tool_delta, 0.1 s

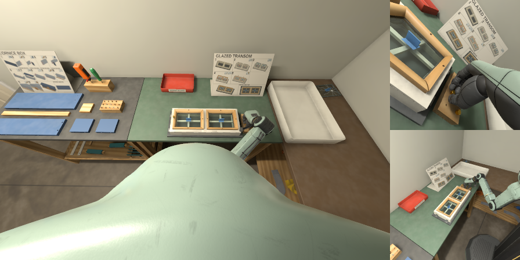R 355 767 457, 17 98 7, -1 -7 100, 10, tips 19 42 149, 31 71 150, 8 71 150, -13 48 80. Base. Head 0 62. Camera 814, 0 88 47, 100 0 0

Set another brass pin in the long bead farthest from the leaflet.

R500500501500500500491t500504500i500496500m500495500r500500500 B500500500
